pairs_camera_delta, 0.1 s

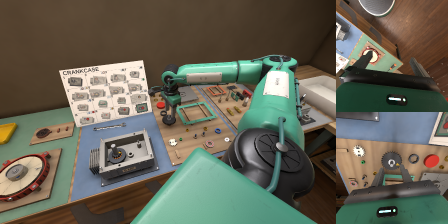R 11 -1 750, 0 74 68, -53 -58 62, 46. L -518 157 77, 0 74 67, -66 51 -56, 110. Base. Head -49 42. Camera 597, 0 -74 -68

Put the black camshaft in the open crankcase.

R: position x=-1 y=+3 z=+1 rotation rx=-0.1 ry=+2.2 rz=+2.0 grip=-14 | L: position x=+0 y=+0 z=+0 rotation rx=+0.1 ry=+0.0 rz=+0.0 | base forward=+0 left=+0 turn_left=+0.0 | head pan=+0.2 tilt=+0.0
